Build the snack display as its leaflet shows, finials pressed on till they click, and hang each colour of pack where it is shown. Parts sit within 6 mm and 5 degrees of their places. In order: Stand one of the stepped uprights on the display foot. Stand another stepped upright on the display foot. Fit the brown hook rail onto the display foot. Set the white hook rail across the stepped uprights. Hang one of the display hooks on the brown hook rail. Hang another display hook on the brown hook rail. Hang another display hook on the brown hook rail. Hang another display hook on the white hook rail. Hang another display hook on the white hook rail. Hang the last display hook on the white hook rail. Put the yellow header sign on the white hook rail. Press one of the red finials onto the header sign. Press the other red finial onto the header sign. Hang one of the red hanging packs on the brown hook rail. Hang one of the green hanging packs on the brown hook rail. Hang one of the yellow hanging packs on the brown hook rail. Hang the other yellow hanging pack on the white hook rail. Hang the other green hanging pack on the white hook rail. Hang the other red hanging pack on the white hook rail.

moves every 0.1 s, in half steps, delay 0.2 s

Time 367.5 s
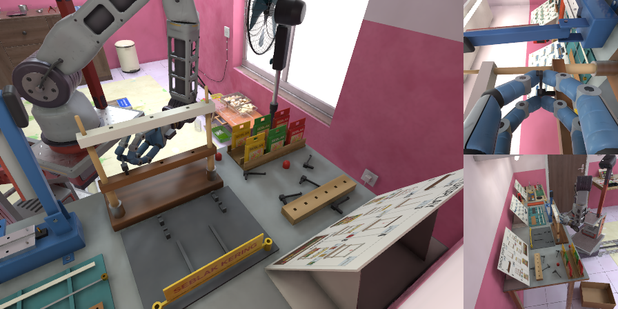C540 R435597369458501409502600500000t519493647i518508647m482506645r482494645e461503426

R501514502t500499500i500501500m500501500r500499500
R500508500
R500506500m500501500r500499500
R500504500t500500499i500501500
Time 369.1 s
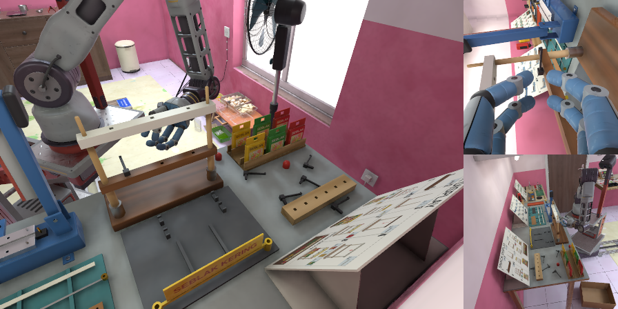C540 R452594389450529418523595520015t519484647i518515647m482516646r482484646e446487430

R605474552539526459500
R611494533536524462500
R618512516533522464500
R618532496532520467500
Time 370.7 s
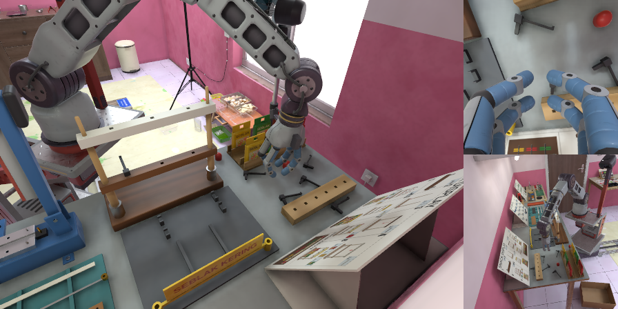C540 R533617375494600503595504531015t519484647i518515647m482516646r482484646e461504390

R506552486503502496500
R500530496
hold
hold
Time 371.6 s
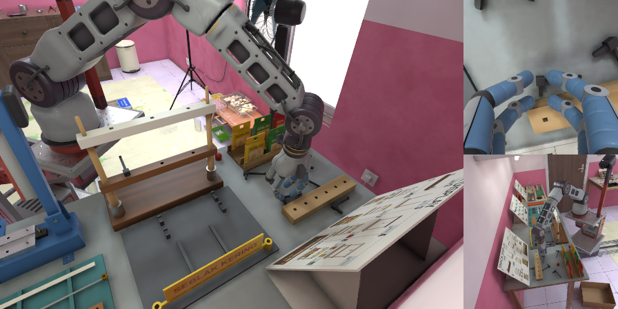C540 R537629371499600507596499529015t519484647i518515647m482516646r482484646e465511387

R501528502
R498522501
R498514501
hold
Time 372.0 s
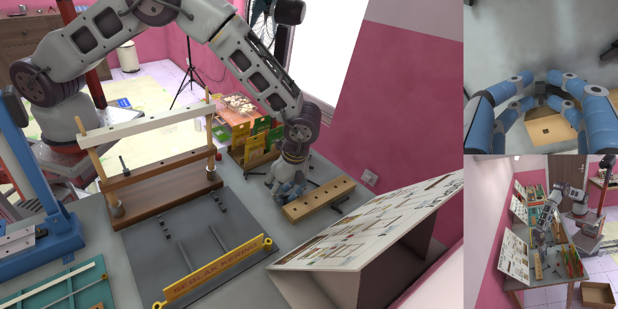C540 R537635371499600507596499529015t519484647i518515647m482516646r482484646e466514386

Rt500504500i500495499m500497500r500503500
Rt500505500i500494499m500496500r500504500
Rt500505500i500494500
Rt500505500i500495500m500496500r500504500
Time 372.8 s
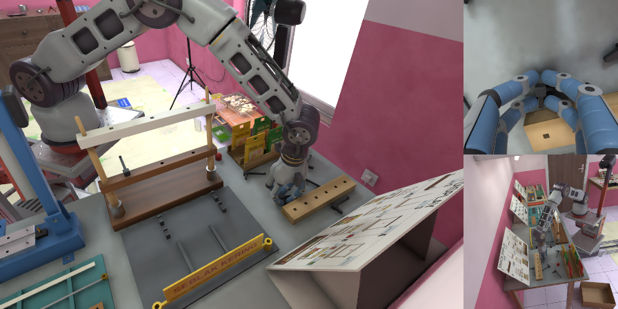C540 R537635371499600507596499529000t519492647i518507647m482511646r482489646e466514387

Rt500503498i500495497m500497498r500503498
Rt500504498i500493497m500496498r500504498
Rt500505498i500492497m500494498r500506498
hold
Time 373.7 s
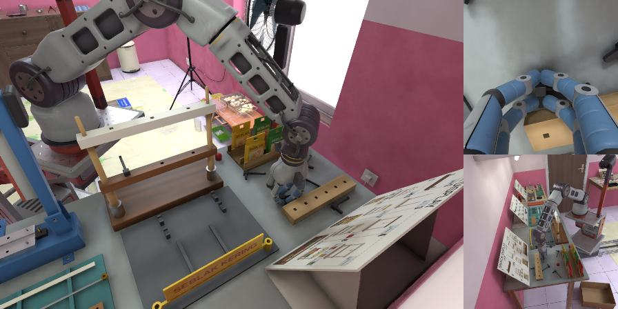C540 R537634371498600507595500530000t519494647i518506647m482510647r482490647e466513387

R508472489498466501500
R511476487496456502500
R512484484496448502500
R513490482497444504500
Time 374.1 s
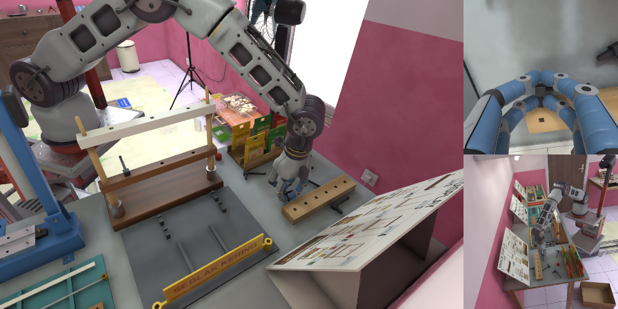C540 R538628369497600506589500546000t519494647i518506647m482510647r482490647e465512387

R513492482497440504500t500503498
R513492482496440502500
R512492484496440502500i500495498
R511492483496442502500
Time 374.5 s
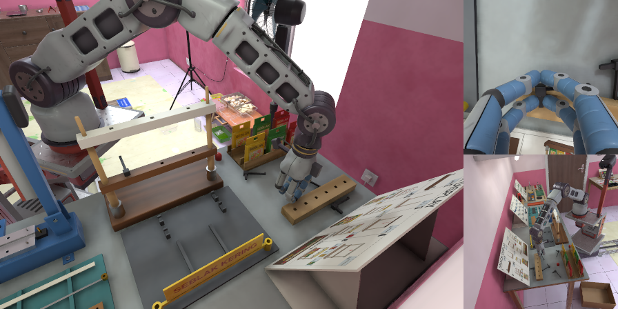C540 R540626366494600501564503577000t519493647i518506647m482510647r482490647e466514386

R514492483495442503500
R511490483495440503500
R512494484496440502500t500503498
R509494484496444502500
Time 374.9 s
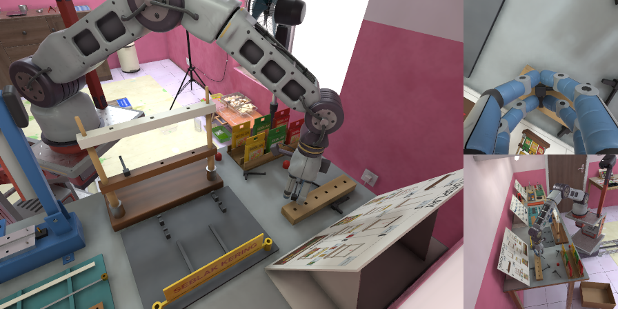C540 R543624362493600495528506596000t519493647i518506647m482510647r482490647e467516387

R510500485496452502500i500496498
R508506489496460502500
R505514493498472501500
R503520496500484500500i500496498
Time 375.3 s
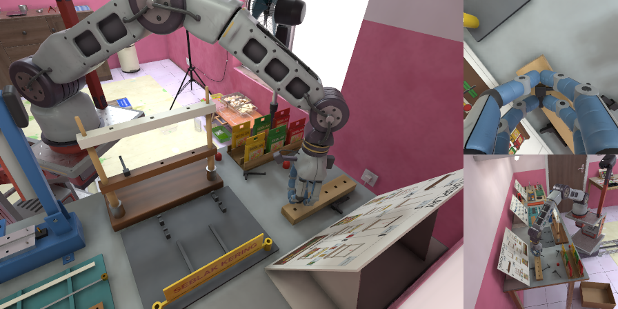C540 R545623359494599491491509599000t519493646i518506647m482510647r482490647e468517386

R501522497500492500500
R502520499
R502514499t500503499
R500506500
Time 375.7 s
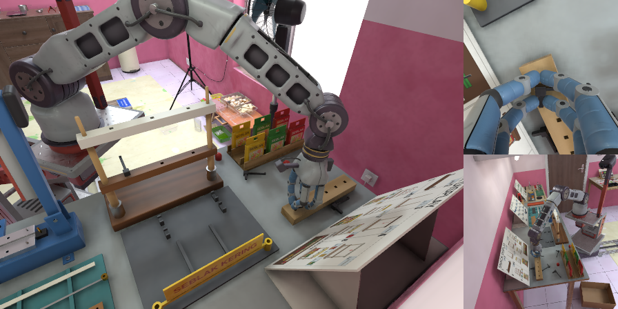C540 R545627358495599490480509598000t519493646i518506646m482510647r482490647e469519386

hold
hold
hold
R500498500t500501499i500498499m500496499r500505498
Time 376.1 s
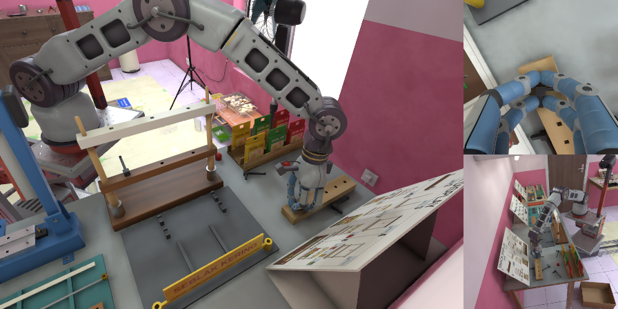C540 R545628358495599490480509598000t519493646i518506646m482509646r482490647e469520386

Rt500496500i500504500m500500499r500500499
R500496500t500490500i500511501m500505500r500496500
Rt500489500i500513501m500506500r500494500
R500496500i500510500m500506500r500494500
R500496500500502500500t500497500i500504500m500503500r500497500
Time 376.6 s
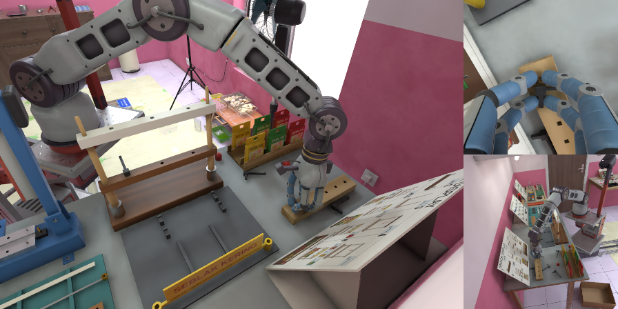C540 R545628358495599490480509598013t519484646i518514647m482513646r482487647e469519386

R501490502499504498500t500501500
R499484503497510495500t500499500i500499500m500499500r500501500
R498480505494518489500t500503500i500497500
R498480508491528482500t500501499i500495498m500496498r500505498
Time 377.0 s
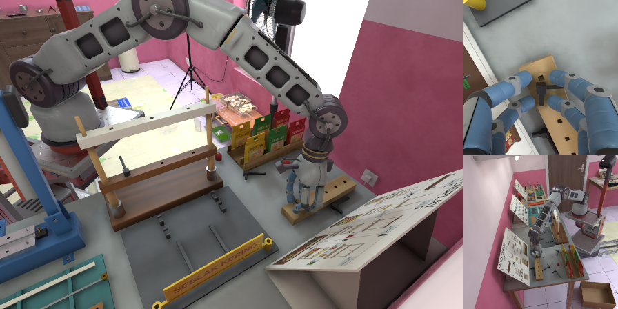C540 R545626358496599489484510598020t519482646i518518647m482516646r482484647e468518386

R496488514488540477500t500499500i500499500m500499500r500501500
R494494514485548472500t500502500i500499500
R494500514485550472500t500502500i500496499m500498500r500502500
R495500516487548471500t500505499i500492497m500493498r500507498
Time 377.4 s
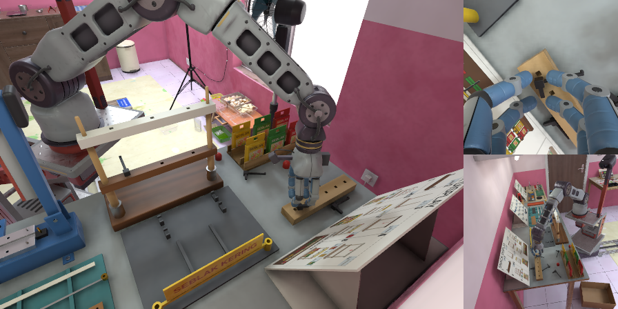C540 R545623360507598481511519598017t519482646i518515646m482514646r482486646e464509390

R497500515487546471500t500500501i500500501m500500501r500499500
R496500514485546472500t500500501i500500501m500499500r500501500
R496500514486546474500t500500501i500504501m500504501r500496501
R498502513487544475500i500502500
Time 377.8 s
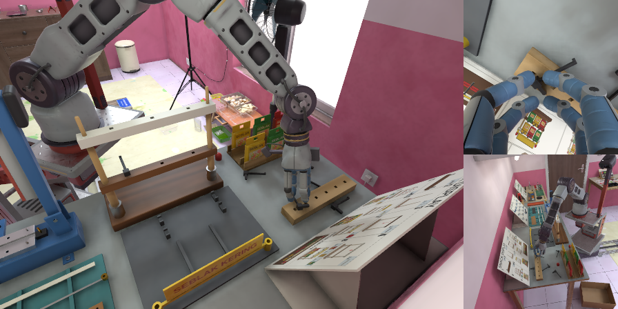C540 R544623362517593467546522586011t519485646i518512646m482512646r482488646e462505396

R498500513486544474500
R499502514486546474500
R497500515487550471500
R499502514487550471500
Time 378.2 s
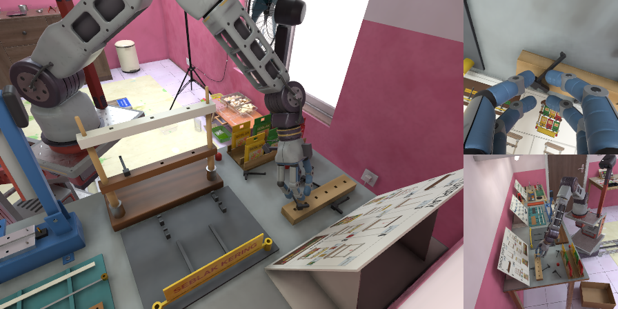C540 R544623365521586453573519566012t519486647i518514646m482514646r482486646e463504402

R497502515484550470500
R499502514485548472500
R499500512487542475500
R498500508490534481500
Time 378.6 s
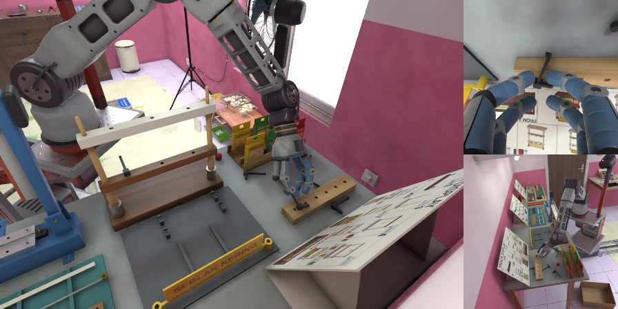C540 R543623367518576438593507536012t519486647i518514646m482514646r482486646e466508408

R498502505493520488500
hold
hold
R500500500
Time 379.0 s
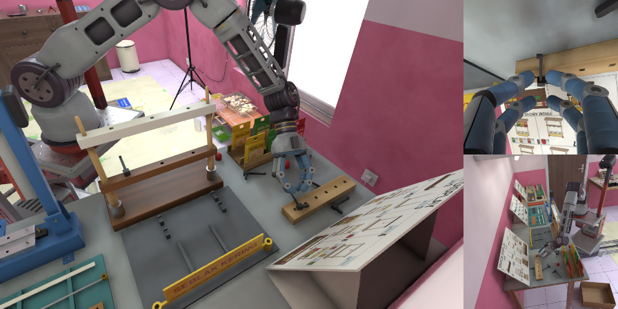C540 R543623368515572432598499520012t519486647i518514646m482514646r482486646e468511411

hold
R500506500500502500500
R500516500
R502526499501504502500
R502526499
R502522499
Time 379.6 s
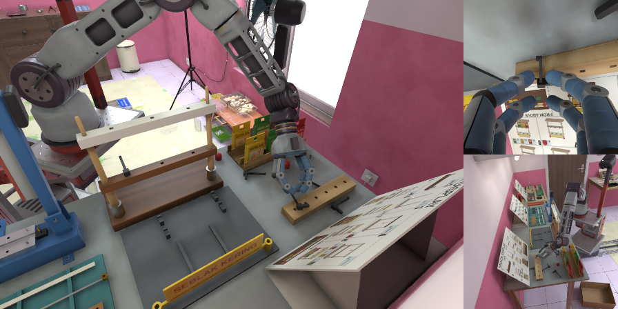C540 R543625368514572432598499519012t519486647i518514646m482514646r482486646e469513411

hold
hold
hold
Rt500503500i500497500m500497500r500502500
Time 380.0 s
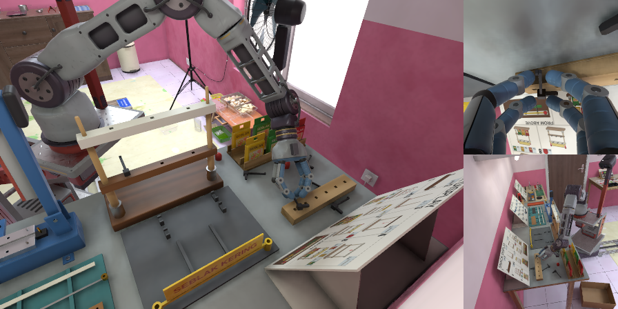C540 R543629368513572432598500518012t519486647i518514646m482514646r482486646e470515411

Rt500505500i500496500m500496500r500504500
Rt500505500i500496500m500496500
Rt500505500i500496500m500496500r500504500
Rt500505500i500496500m500496500r500504500
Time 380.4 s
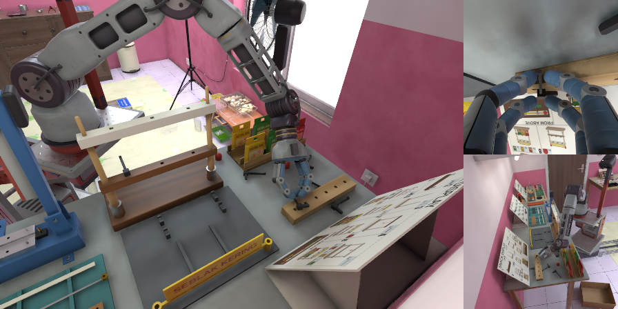C540 R543629368513572432598500518005t519490647i518511646m482511646r482489646e470515411

Rt500505500i500496500m500496500r500504500
Rt500499500i500501500m500495500r500504500
Rt500502499i500497499m500499500r500501500
Rt500506497i500491496m500494497r500506497
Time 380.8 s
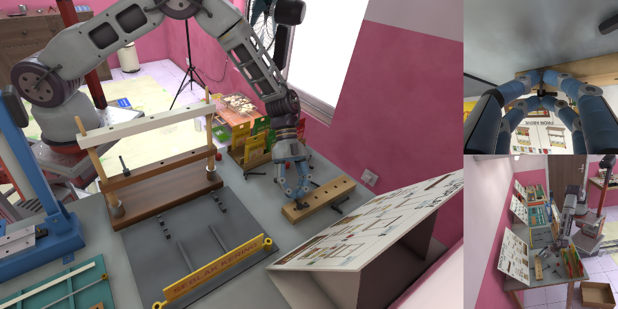C540 R543629368513572432598500518001t519493647i518510647m482507647r482493647e470515411

Rt500510495i500486494m500490494r500510494
Rr500510495
Rt500509496
Rm500491496
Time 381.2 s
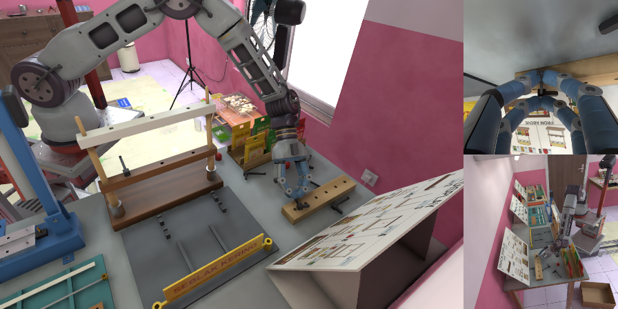C540 R543629368513572432598500518000t519494646i518509647m482506645r482494645e470515411

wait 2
R499484503
R498466505
R495442516500500504500
R489430526498500508500
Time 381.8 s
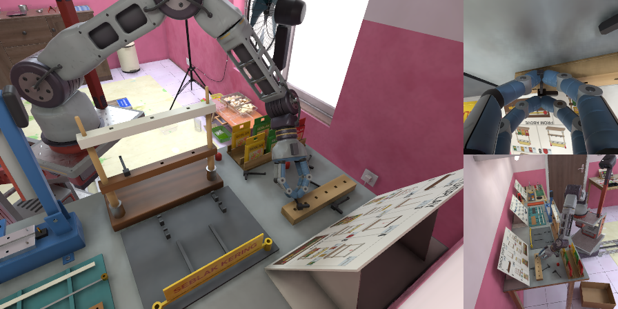C540 R543627368513572432598500518000t519494646i518509647m482506645r482494645e469513411

R477416542494500514500
R462414552493498522500
R443418563491498530500
R428424564489498535500
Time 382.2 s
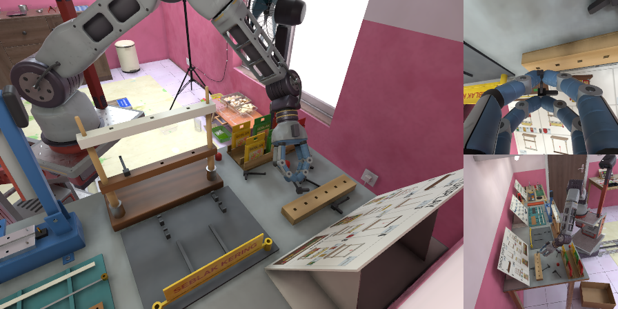C540 R540612375508571430598507518000t519494646i518509647m482506645r482494645e463504416

R412434565487498543500
R403440564486498546500
R398444564485496549500
R398444564485496549500
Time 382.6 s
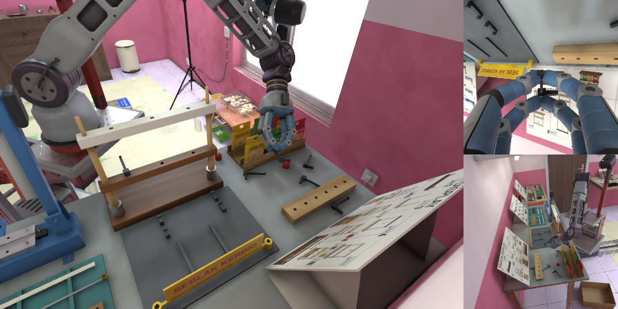C540 R524597387493566425593532520000t519494646i518509647m482506645r482494645e456496424

R397448562485498551500
R393450560485498551500
R390458552485498551500
R385466544484496554500
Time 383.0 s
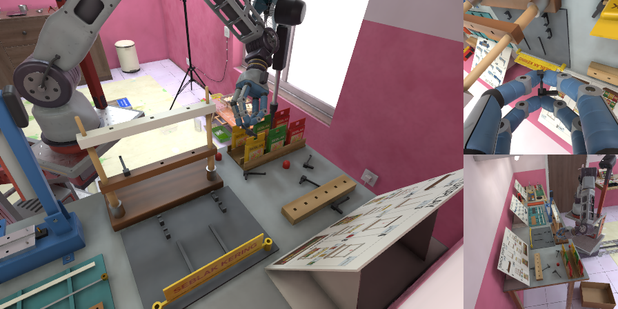C540 R503586400475553419576563518000t519494646i518509647m482506645r482494645e449491432

R384482528483496557500
R385494510483496557500
R392510481483498557500
R405524454482498555500
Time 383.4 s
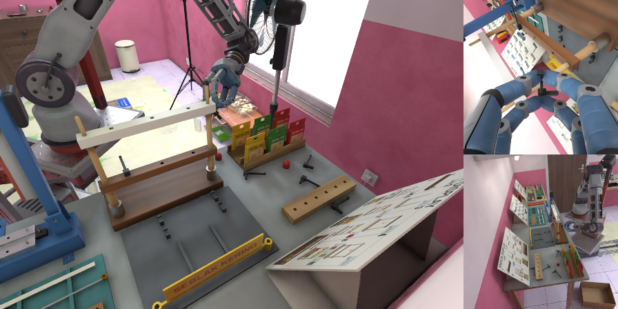C540 R480580407463533413548587513000t519494646i518509647m482506645r482494645e445489439

R420538427484498550500
R433546409489496542500
R447548406492498532500
R459546415495498521500
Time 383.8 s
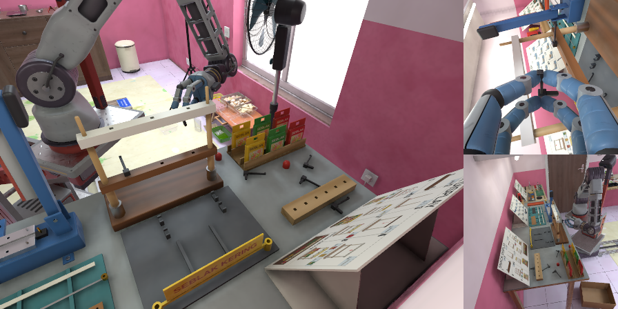C540 R462584397457508410513599503000t519494646i518509647m482506645r482494645e452495438

R473540437
R482532458499500503500
R491518480
hold
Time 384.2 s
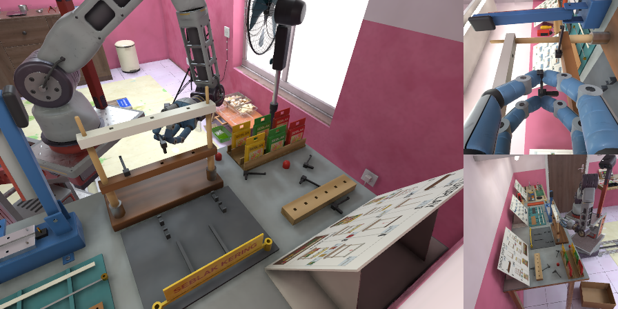C540 R454593382458500409501600500000t519494646i518509647m482506645r482494645e459502432

hold
hold
hold
R500504500502500499500
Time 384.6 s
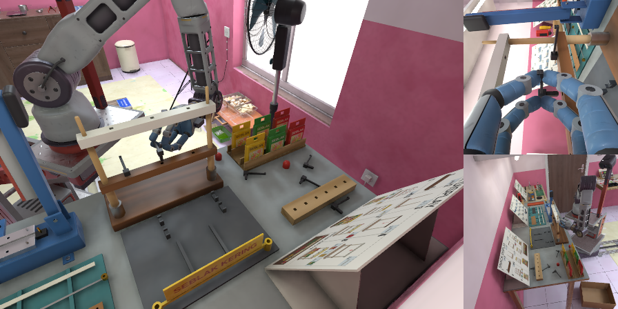C540 R453594380458500409501600499000t519494646i518509647m482506645r482494645e460502432

R500506500504502498500
R500510500
R500510500502502499500
R500510500
R500508500
